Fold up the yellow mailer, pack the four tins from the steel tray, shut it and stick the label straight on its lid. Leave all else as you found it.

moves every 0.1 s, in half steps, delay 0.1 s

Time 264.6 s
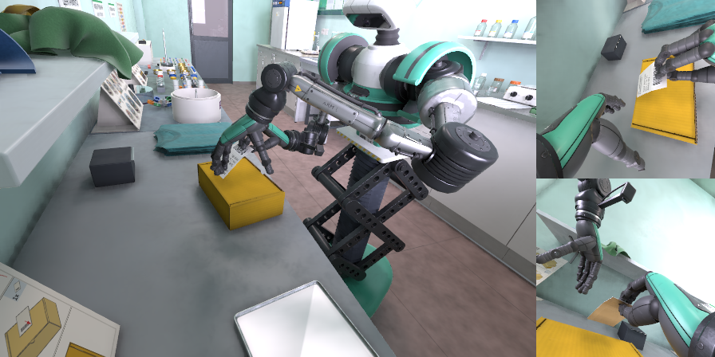C530 R490575420421540453458409493000t515543623i523553624m506557623r490543556l478542551e559598526 L494574389517598494593481468096t515512623i521394624m504394626r487393622l472396602e583544355

R508536501 L514502518499506494500
R513528506 L514502520497506496500
R517526510 L514500520497508496500
R519526510 L512500520498508496500
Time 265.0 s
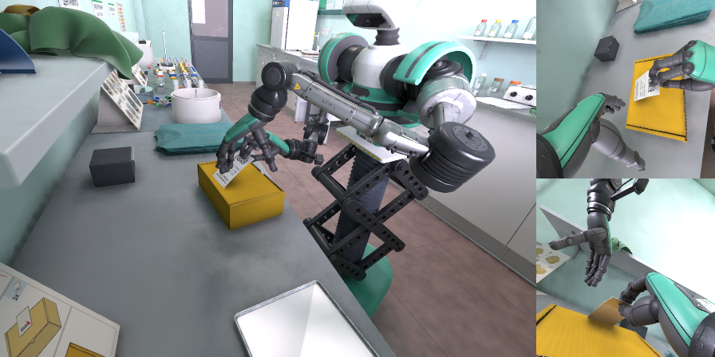C530 R492583421421541454457410493000t515543623i523553624m506557623r490543556l478542551e559598527 L496574392520598491591478464096t515512623i521394624m504394626r487393622l472396602e582544355

R519524510 L512500518499506494500
R515522510 L510502515498504496500
R509514507
hold
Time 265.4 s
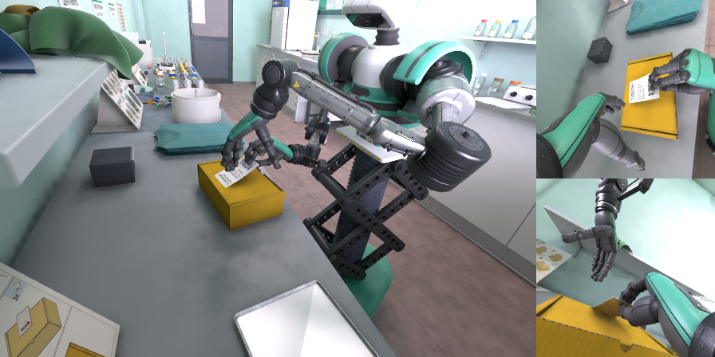C530 R495587423421541454457410493000t515543623i523553624m506557623r490543556l478542551e561598530 L498574396523597489588475461096t515512623i521394624m504394626r487393622l472396602e581544356

hold
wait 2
L500498502
R500498500 L500498504
hold
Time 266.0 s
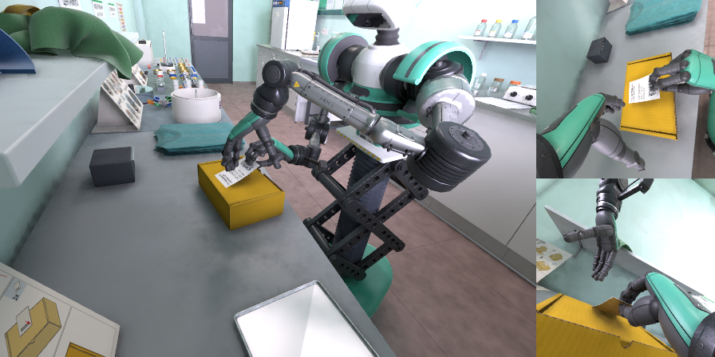C530 R495588423421541454457410493000t515543623i523553624m506557623r490543556l478542551e561598531 L498574396523597489588475460096t515512623i521394624m504394626r487393622l472396602e581544356

hold
hold
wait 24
R498498500500502502500
R498498498
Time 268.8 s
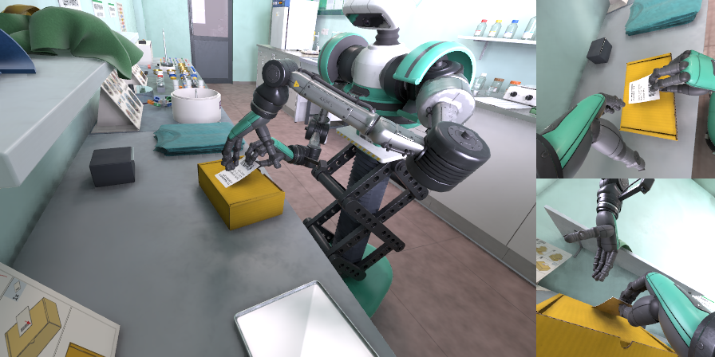C530 R495588423421541454457410493000t515543623i523553624m506557623r490543556l478542551e561598531 L498574396523597489588475460096t515512623i521394624m504394626r487393622l472396602e581544356

R498500496500504500500
hold
R498500498500504500500
R498500498500504500500
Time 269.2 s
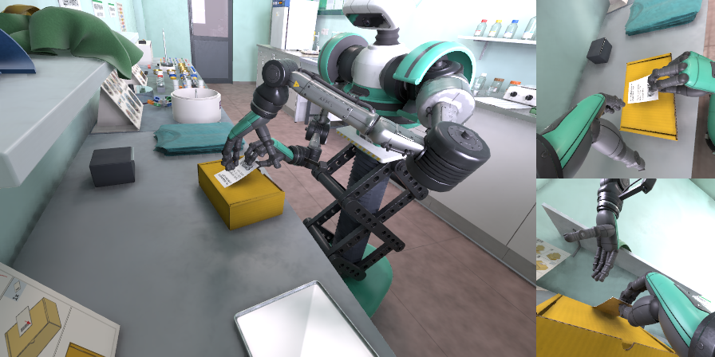C530 R495587422420541455458410494000t515543623i523553624m506557623r490543556l478542551e561598529 L498574396523597489588475460096t515512623i521394624m504394626r487393622l472396602e581544356

hold
hold
hold
L486508529
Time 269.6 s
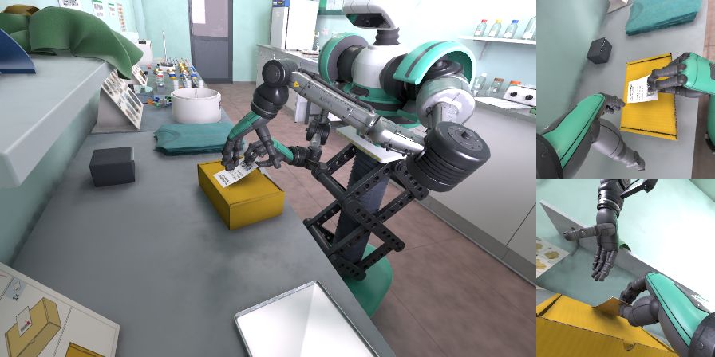C530 R495588422420541457457410494000t515543623i523553624m506557623r490543556l478542551e561598528 L498574396523597489588475460096t515512623i521394624m504394626r487393622l472396602e581544356

L471520557
L464534568
L467542556
L482544534
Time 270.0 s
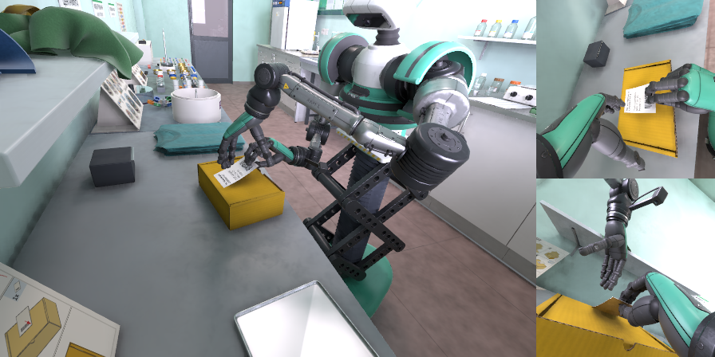C530 R495588422420541457457410494000t515543623i523553624m506557623r490543556l478542551e561598528 L494578405523597489588474460096t515512623i521394624m504394626r487393622l472396602e574547360

L494540513
L500540502
L500538500
L500524500
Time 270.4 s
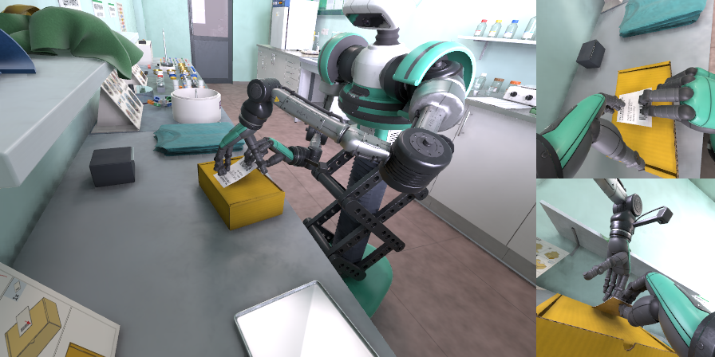C530 R495587422420541457457410494000t515543623i523553624m506557623r490543556l478542551e561598528 L491586409523597489588474460096t515512623i521394624m504394626r487393622l472396602e572551362

L502510500
Rt499506498i499496498
hold
hold
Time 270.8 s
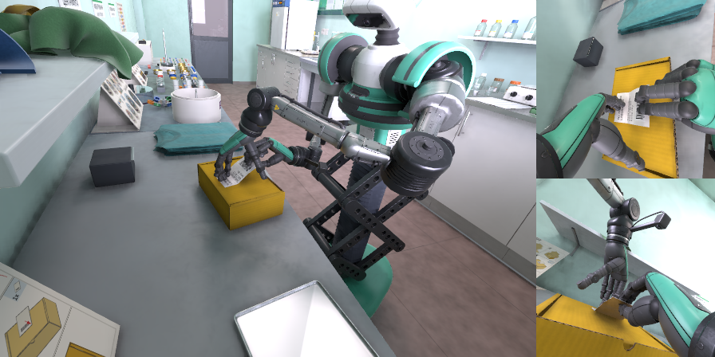C530 R495588422420541457457410494000t515543623i523553624m506557623r490543556l478542551e561598528 L491590409523597489588475460096t515512623i521394624m504394626r487393622l472396602e573552363

Rt500506498 L500508500
L500518500
L500522500500500498500
L502522498m499498500
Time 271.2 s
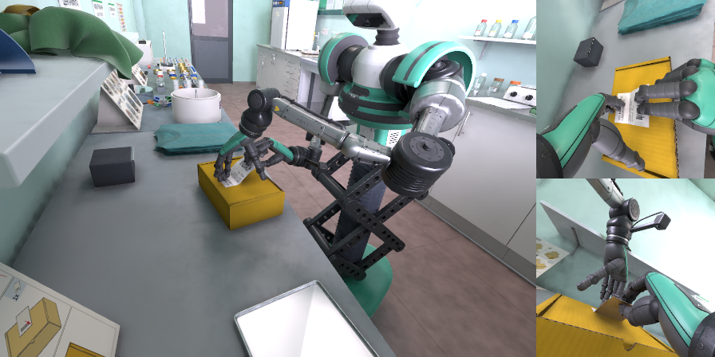C530 R495588422420541457457410494000t515543623i523553624m506557623r490543556l478542551e561598528 L491590409522597490589476460096t515512623i521394624m505395625r487393622l472396602e573552363

Ri500496499 Lm499497500
L504520498m499496501
L504520498499500494500m499495501
Lm499494501
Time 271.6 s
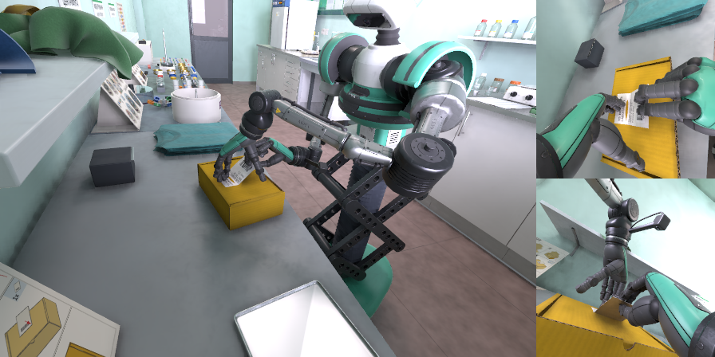C530 R495588422420541457457410495000t515543623i523553624m506557623r490543556l478542551e561598528 L491591410520597490589477460096t515512623i521394624m504397624r487393622l472396602e574553362

L504520497m499493501
Rm500497499 Lm499492501
hold
Rt501507497 Lm499491501
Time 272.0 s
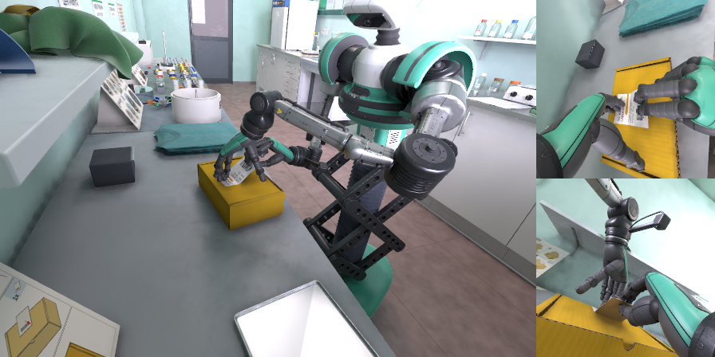C530 R495587422420541457457410495000t515543623i524553624m506557623r490543556l478542551e561598528 L491591410519598490589478460096t515512623i521394624m504397625r487393622l472396602e574553362

Rt501506498
Rt500503499i500499499m500499499 L502522498m499490500
Rt500499500i500501500m500501500 Lm499489499
Rt500499500
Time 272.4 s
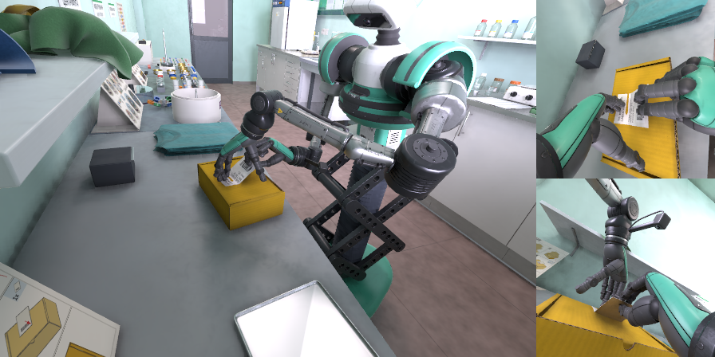C530 R495587422419540457458410495000t515542623i524553624m506557624r490543556l478542551e561598528 L491591410519598490589479460096t515512623i521394624m504397626r487393622l472396602e574553362

Rt500498500i500502500m500502500 Lm499488499
Rt500498500i500503500m500503500 Lm500487499
Rt501495500i500506500m500505500
Rt501492500i500506501m500504501r500500503l500500503 Lm500486498
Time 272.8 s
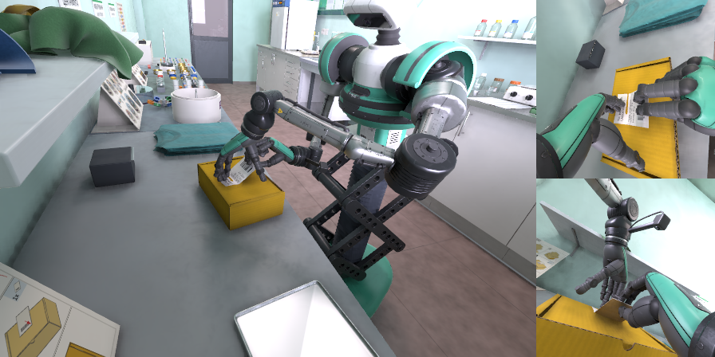C530 R495587422419540457458410495003t514539623i524555624m506559623r490543556l478542551e561598528 L491591410519598490589479460096t515512623i521394624m504396626r487393622l472396602e574553362

Rt502491500i500505501r500499504l500499504
Rt502492501i500503501m500500501r500497507l501498506 Lm500486498
Rm500500501r500498504 Lm500485498
Rt503497501i500501500r500500503l500500502
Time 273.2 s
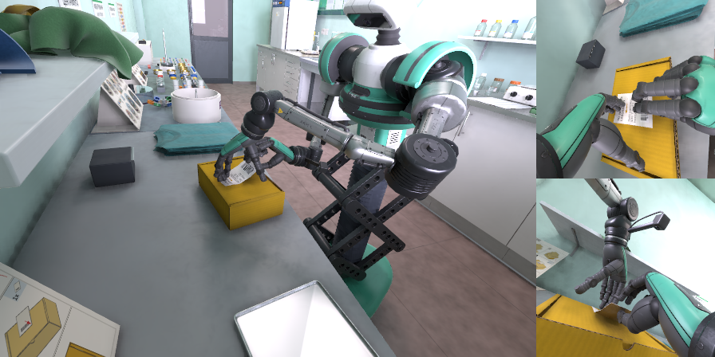C530 R495587422419540457458410495017t513530624i524562625m506563625r490542561l478540555e561598528 L491591409519598490589479460096t515512623i521394624m504396626r487393622l472396602e574553362

Rr500500502l500500502 L500524498
R504500500r500499503 Lm500484497
R513500508t503501500r500500502 L500522498
R519500512t502502500r500500501l500499501
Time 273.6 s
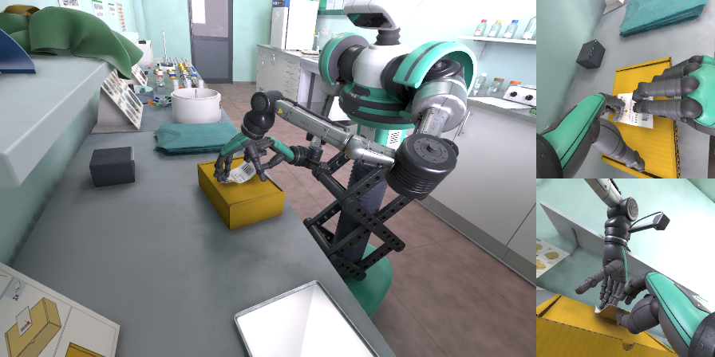C530 R496587422419540457458410495021t514527624i524563625m506563625r490541565l478540559e562598528 L491591409519598490589479460096t515512623i521394624m504395626r487393622l472396602e575553362

R520500515t499503500
R524498515 L500522500m499485497
R528498517t499502500
R530498520 Lm499484497
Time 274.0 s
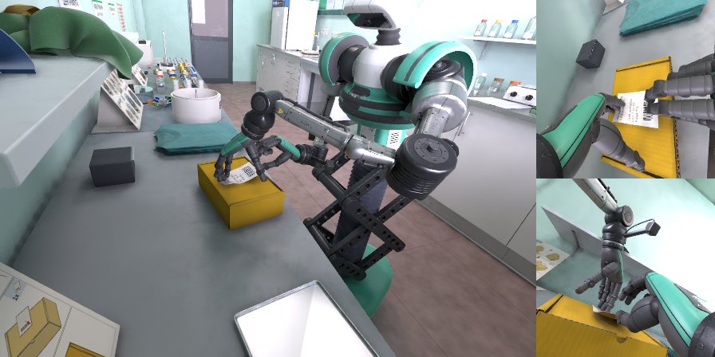C530 R501587425420540456458410494018t515530625i524563625m506563625r490541566l478539560e564599532 L491591409519598490589479460096t515512623i521394624m504394625r487393622l472396602e575553362

R528496519
R517498512
R503500504
Lm500484497
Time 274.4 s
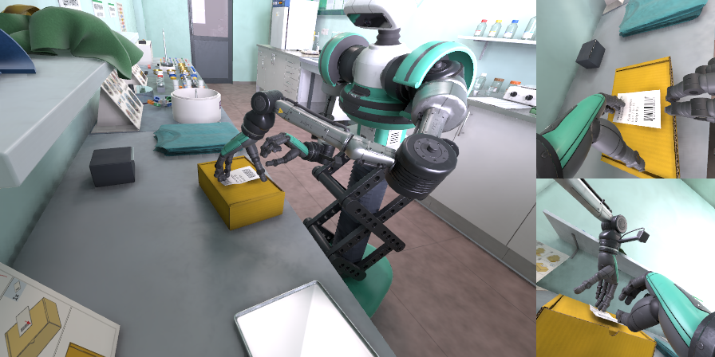C530 R507586429420540457458410494017t515531624i524563625m506563625r490541566l478539560e568598536 L491591409519598490589479460096t515512623i521394624m504394625r487393622l472396602e575553362

hold
hold
hold
hold
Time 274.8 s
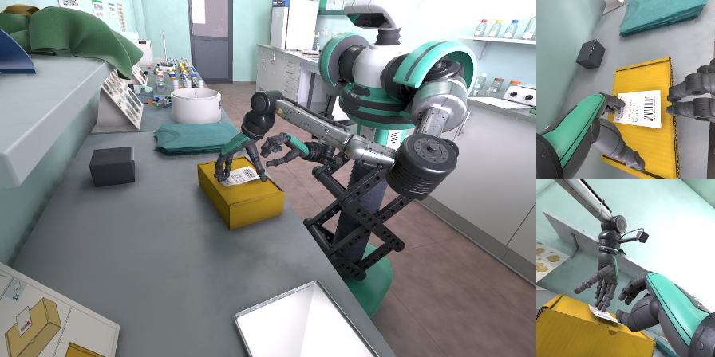C530 R507586429419540457458410495017t515531624i524563625m506563625r490541566l478539560e568598536 L491591409519598490589479460096t515512623i521394624m504394625r487393622l472396602e575553362

R492504497
hold
hold
hold
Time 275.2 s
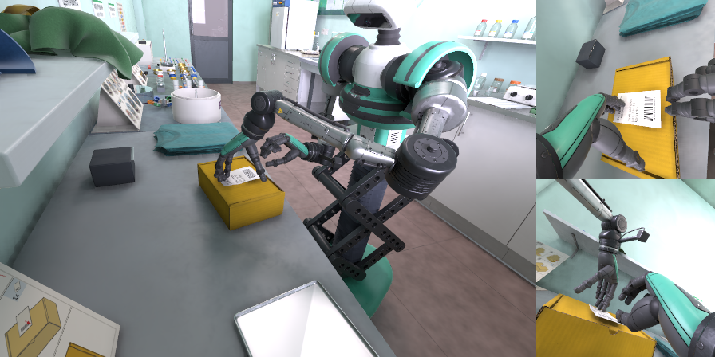C530 R507586429419540457458410495017t515531624i524563625m506563625r490541566l478539560e568598536 L491591409519598490589479460096t515512623i521394624m504394625r487393622l472396602e575553362

R481502524508494499500t500503500i500498500m500497500
R464502548516490500500t500504499i500499500m500498499
R452502565520486498500t501514496i499494499m500494498r500500498l501501498 Lm500484497
R448502562520486498500t499500500i500499500m500500501r500499500l501500500
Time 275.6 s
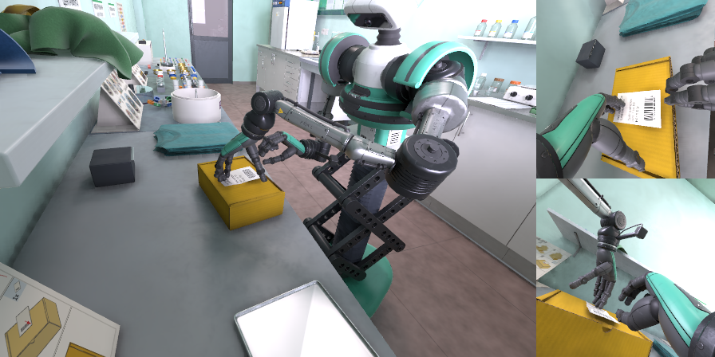C530 R504586433421543456458410488013t515533624i524561625m506561625r490541566l478539560e566597542 L491591409519598490589479460096t515512623i521394624m504394625r487393622l472396602e575553362

R454500547517490496500t500507498i499497499m500497499r500500499l500500499
R460502527511494493500t499495502i501501501m500501501r500500501l500500501
R449504504507498491500t500502499i500498499m500498499l500501500e469492506
R435508488507500491500t500495502i501501501m500501501l500500501e458498485
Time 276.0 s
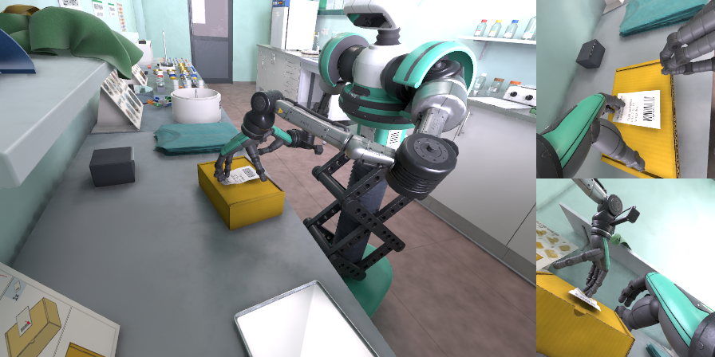C530 R495586443426550455457413475004t515539623i523558625m506558624r490540565l479539559e561593554 L491591409519598490589479460096t515512623i521394624m504392625r487393622l472396602e575553362

R430510479505500493500
R442512479505500495500i500501501 Lm500487498
R463510486502500496500t500499500 Lm499488498
R485510494
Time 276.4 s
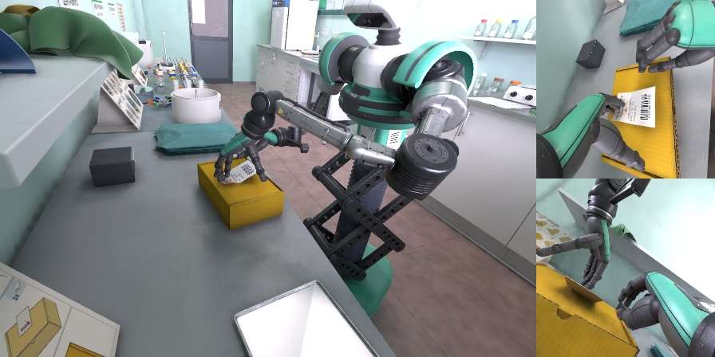C530 R484588440428555457453416471010t515534625i524559626m506559625r490540566l478539560e553593549 L491591409519598490589479460096t515512623i521394624m504391625r487393622l472396602e575553362

R494522499 Lm499489498
R496532500
R496526500 Lm500490499
hold
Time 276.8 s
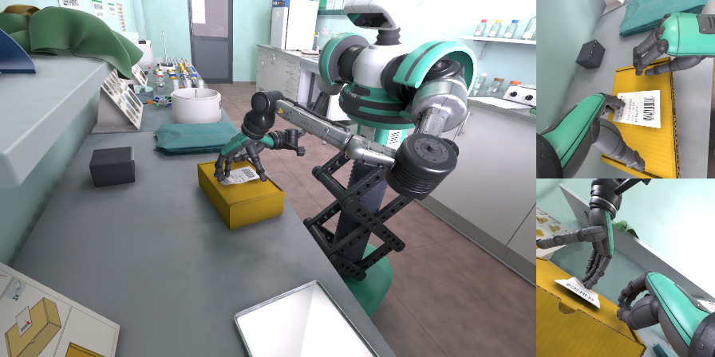C530 R482592439428555457453417471010t515534624i524559626m506559625r490540566l478539560e554593548 L491591410519598490589479460096t515512623i521394624m504391625r487393622l472396602e575553362

R496506500
Lm500491499
R496506500t500497501
R494514499500500498500t500496501 Lm500492499
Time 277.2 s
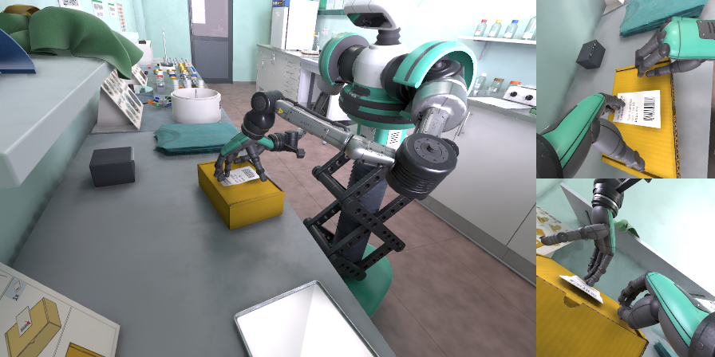C530 R482593440429555457453417471007t515537624i524559626m506559625r490540566l478539560e554593548 L491591409519598490589479460096t515512623i521394624m504391625r487393622l472396602e575553362

R494520499
R494520499t500493502
R492514499500500498500t499490503 Lm500493499
R492512497t499487504 Lm500494499
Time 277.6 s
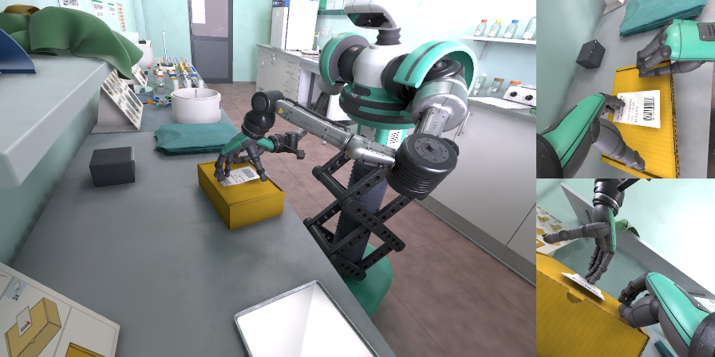C530 R482594440429555457452417471001t516543622i524559626m506559625r490540566l478539560e555593549 L491591410519598490589479460096t515512623i521394624m504391625r487393622l472396602e575553362

R492514497t499485504 L500524498
Rt499483504 Lm500495500
Rt499482504
Rt499480504 Lm500496501
Rt499478504 L498524498
Rt499477504 Lm501497501
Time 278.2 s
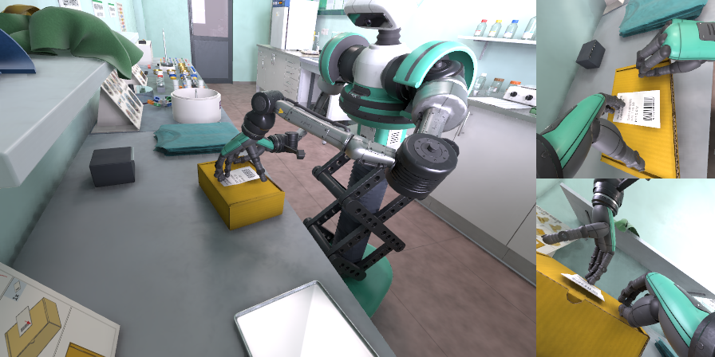C530 R482594440429555457452417472002t516542622i524559626m506559625r490540566l478539560e555594549 L491591410519598490589479460096t515512623i521394624m504391625r487393622l472396602e575553362

Rt499476504 L504524500497498488500
R492518497t498475504 L522520517498488486500
Rt498473504 L542516533498478482500m501497501
Rt499472504 L555516547498472480500m503501502
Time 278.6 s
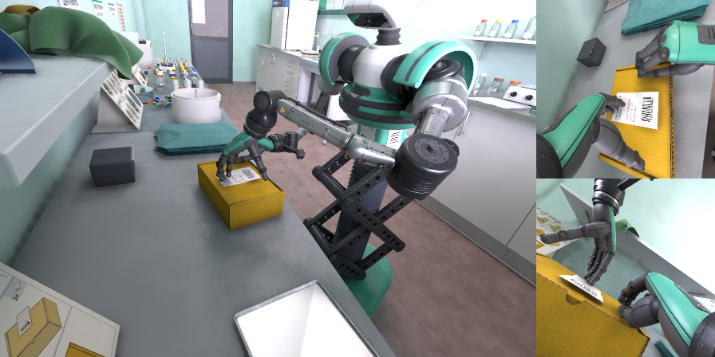C530 R482594440429555457452417472003t515541623i524559626m506559625r490540566l478539560e555594549 L493591411520597491591478466096t515512623i521394624m501387624r487393622l472396602e575553362

Rt499471504 L557516549498470480500m504506503
R492518499t499470504 L557516549498470480500m505510504
Rt498469504 L557516543500472480500m505515504
R494518499t498469504 L556516517500480482500m506519505
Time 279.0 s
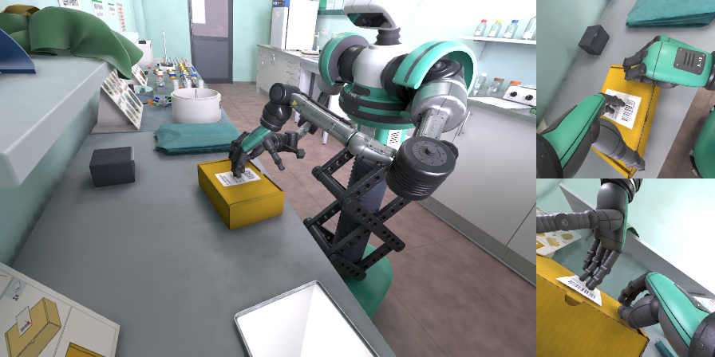C530 R482593440429555456452417472005t516539623i524559626m506559625r490540566l478539560e554594549 L504590421527596496595473486096t515512623i521394624m501379622r487393622l472396602e575554363

Rt498468503 L546516487500488484500m505520504
R494520497t498468503 L508514467m502516503
R494518497t497468503 L471512460m500510502
Rt497467503 L445510457m500503501
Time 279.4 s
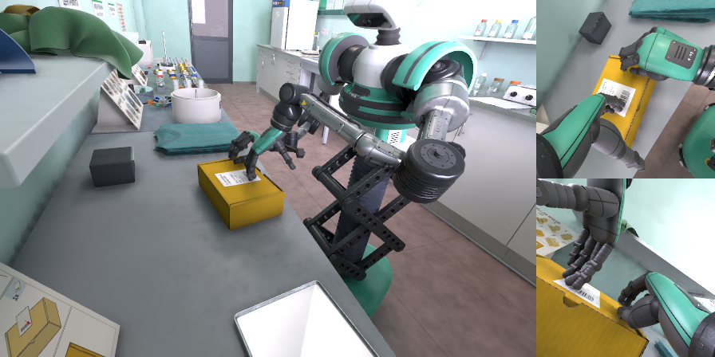C530 R482593440429555456452417472007t516537624i524559626m506559625r490540566l478539560e554594549 L509590419531595499595469493096t515512623i521394624m508402626r487393622l472396602e578555361

L437510458m500495500
Rt497468502 L435510458i499499500m499491500
R496520500t497468501 L436512462m499489500
L441512487i498497499m498486499
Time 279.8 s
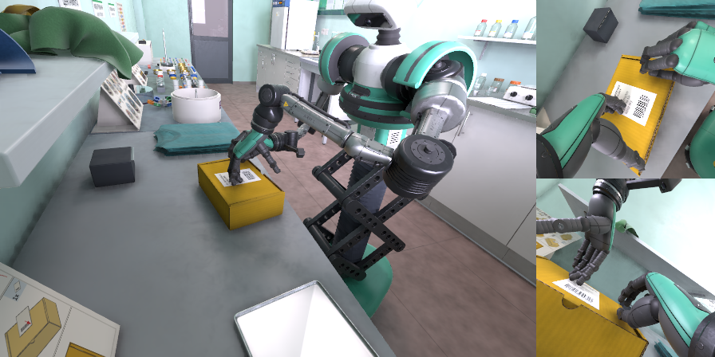C530 R482593440429555456452417472008t516536625i524559626m506559625r490540566l478539560e554594548 L498590412533594499594467493095t515512623i522397625m507406627r487393622l472396602e574554363

R496518500 L450512516i499497499m498484498
L463512540m497481498
L478512552i500497499m497480498
Rt497469502 L510512552m499480497
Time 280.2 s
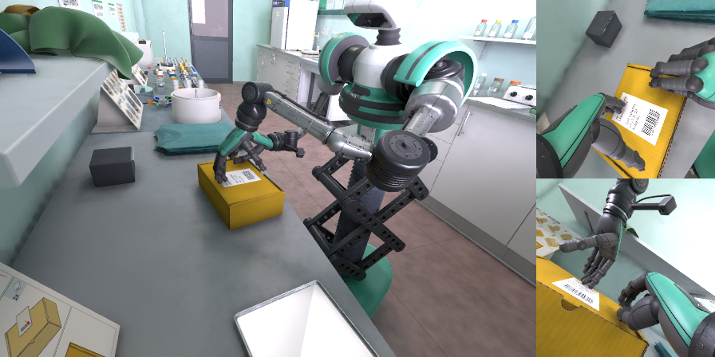C530 R482592439429555457453417472010t515534624i524559626m506559625r490540566l478539560e554594548 L489590415533594499594467494096t515512623i521393624m503402626r487393622l472396602e566554368

L541514547i500501501m501481497
R498518500t497470502 L559514541m501486497
Rt497471502 L564514540m503494499
L566512540m504503502
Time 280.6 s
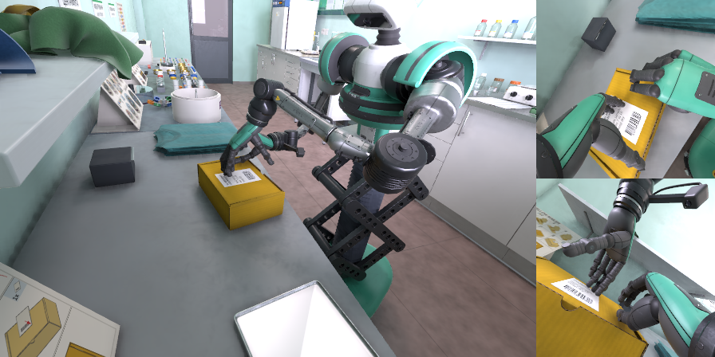C530 R482592439429555457452417472011t515533624i524559626m506559625r490540566l478539560e554593548 L496590424531595498595469494096t515512623i520394624m499378621r487393622l472396602e566556369

Rt497472502 L562510538m504507503
R496518502t497473502 L541510525m505510504
Lm504513504
Rt496474501 Lm504515505
